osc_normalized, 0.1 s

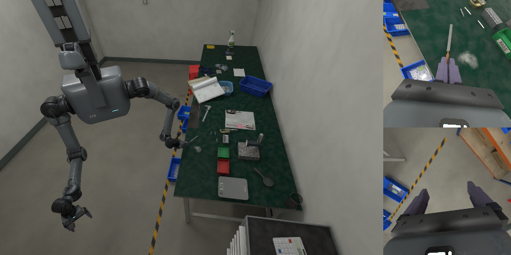R 511 -301 189, 9 4 -99, 37 -93 0, 94. L 95 517 55, -24 74 -63, 91 39 11, 7. Base. Camera 1091 177 1346, -65 26 -72, 38 92 -1

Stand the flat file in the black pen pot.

[0.000, 0.000, 0.000, 0.000, 0.000, 0.000, -1.00, 0.086, 0.028, 0.053, 0.025, -0.100, 0.012, 1.00, 0.000, 0.000, 0.000]
